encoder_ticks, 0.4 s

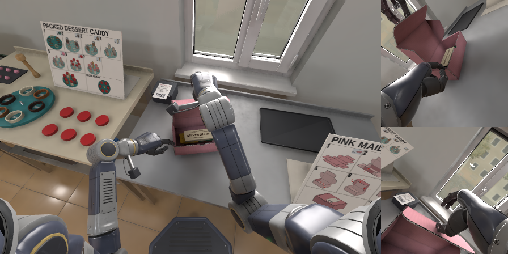R joints -23 25 -7 110 -22 -70 19, 550 -21 1035, 53 7 -84, 84 10 54, 44, tips 15 18 124, 24 77 125, 7 77 125, -10 40 66, -22 39 60. L joints 2 -3 8 111 42 -79 -56, 411 127 834, 14 -16 -98, -65 73 -22, 0, tips 33 -78 95, 29 -110 121, 6 -40 64, -10 -37 58, -22 -37 54. Torso joints 580. Base. Head 0 54. Camera 104 0 1431, 59 0 -81, 0 -100 0
1781,2336,1969,3305,1802,1251,2268,44,15,18,124,24,77,125,7,77,125,-10,40,66,-22,39,60,2067,2011,2142,3310,2523,1144,1415,0,33,-78,95,29,-110,121,6,-40,64,-10,-37,58,-22,-37,54,580,0,0,2048,2047,2662

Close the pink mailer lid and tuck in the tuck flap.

1760,2227,1952,3387,1766,1235,2297,47,15,16,125,24,77,125,7,77,125,-10,40,66,-21,39,60,2060,2016,2136,3302,2493,1140,1428,0,33,-78,95,27,-99,125,5,-40,64,-10,-37,58,-22,-38,55,579,0,0,2048,2047,2662
